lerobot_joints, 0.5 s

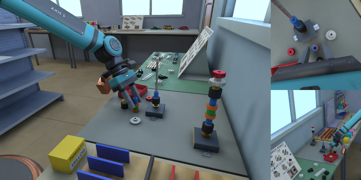R joints -47 6 119 -39 47 -92, 568 397 39, 49 -14 -86, -27 -96 0, 41. Camera 725 -127 351, -26 87 -43, 96 28 -2
{"j1.pos": -47.2, "j2.pos": 5.7, "j3.pos": 118.8, "j4.pos": -38.7, "j5.pos": 47.3, "j6.pos": -92.2, "grip.pos": 38}

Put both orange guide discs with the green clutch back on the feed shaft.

{"j1.pos": -47.3, "j2.pos": 6.8, "j3.pos": 120.0, "j4.pos": -40.1, "j5.pos": 45.4, "j6.pos": -90.1, "grip.pos": 38}
